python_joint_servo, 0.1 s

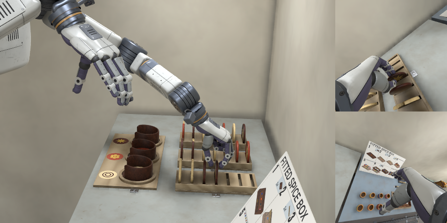R joints 74 46 -53 108 -124 95 -132, 586 -215 1217, 0 0 -100, 100 0 0, 96, tips 15 -12 123, 21 106 124, 4 106 125, -13 107 122, -28 104 102. L joints 48 34 -62 73 24 -63 66, 666 270 878, 0 0 -100, -92 -38 0, 15, tips 15 -32 124, 24 -62 126, 6 -62 125, -10 -40 66, -22 -39 60. Torso joints 819. Base. Camera 1105 -1005 1511, -40 85 -33, 90 44 2
right.servo_j([1.297, 0.803, -0.922, 1.879, -2.160, 1.653, -2.297])
right.gripper.move(0.096)
right.move_thumb(0.015, -0.012, 0.123)
right.move_index(0.021, 0.106, 0.124)
right.move_middle(0.004, 0.106, 0.125)
right.move_ring(-0.013, 0.107, 0.122)
right.move_little(-0.028, 0.104, 0.102)
left.servo_j([0.838, 0.599, -1.091, 1.281, 0.415, -1.100, 1.158])
left.gripper.move(0.015)
left.move_thumb(0.015, -0.032, 0.124)
left.move_index(0.024, -0.062, 0.126)
left.move_middle(0.006, -0.062, 0.125)
left.move_ring(-0.010, -0.040, 0.066)
left.move_little(-0.022, -0.039, 0.060)
torso.move(0.819)
base.move(0.000, 0.000, 0.000)

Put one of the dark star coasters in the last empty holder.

left.gripper.move(0.006)
left.move_thumb(0.015, -0.036, 0.124)
left.move_index(0.023, -0.057, 0.126)
left.move_middle(0.006, -0.057, 0.125)
left.move_little(-0.021, -0.039, 0.060)
